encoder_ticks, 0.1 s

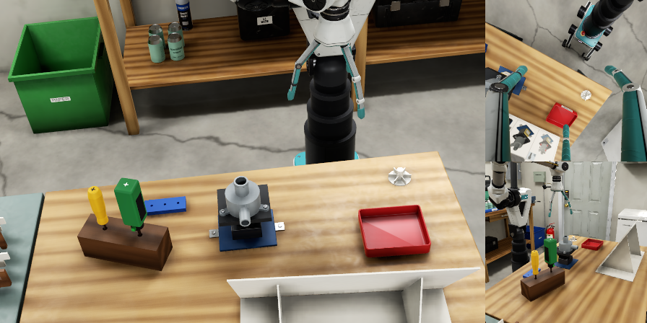R joints 149 30 -124 109 -48 77 150, 413 -49 239, 0 0 -100, 0 100 0, 175, tips 0 -96 200, 83 48 200, -83 48 200. Torso joints 285. Camera 1637 -219 1198, -73 -3 -68, 4 100 -8
3738,2387,636,3285,1506,2922,3751,175,0,-96,200,83,48,200,-83,48,200,285

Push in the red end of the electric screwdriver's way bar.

3737,2390,635,3284,1505,2924,3747,175,0,-93,200,81,46,200,-81,46,200,285
